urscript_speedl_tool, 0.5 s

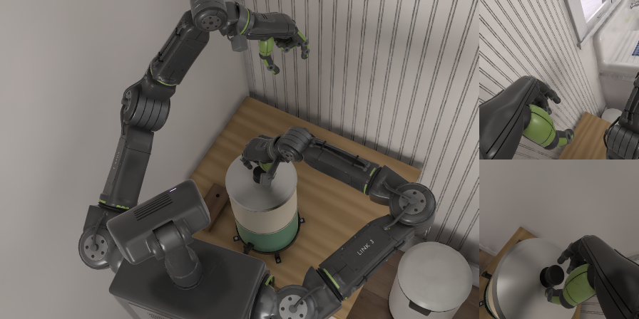R -93 1395 778, 0 100 0, -84 0 55, 30, tips 15 16 124, 15 78 125, 6 44 74, -10 40 66, -21 39 59. L -1 1022 830, 24 96 -14, -91 17 -38, 33, tips 15 -14 124, 15 -80 126, 6 -43 74, -10 -40 66, -21 -39 60. Base. Camera 1771, -9 86 50, 99 10 0

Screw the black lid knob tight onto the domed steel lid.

speedl(in_tool([-0.001, -0.001, 0.000, -0.02, 0.00, -1.54]), a=5) # right
rq_move(177) # right
set_thumb([0.000, 0.000, 0.000]) # right
set_index([0.000, 0.000, 0.000]) # right
set_middle([0.000, 0.000, 0.000]) # right
set_ring([0.000, 0.000, 0.000]) # right
set_little([0.000, 0.000, 0.000]) # right
speedl(in_tool([-0.001, 0.000, 0.000, 0.00, 0.00, 0.00]), a=5) # left
rq_move(169) # left
set_thumb([0.000, 0.000, 0.000]) # left
set_index([0.000, 0.000, 0.000]) # left
set_middle([0.000, 0.000, 0.000]) # left
set_ring([0.000, 0.000, 0.000]) # left
set_little([0.000, 0.000, 0.000]) # left
set_base([0.000, 0.000, 0.000])
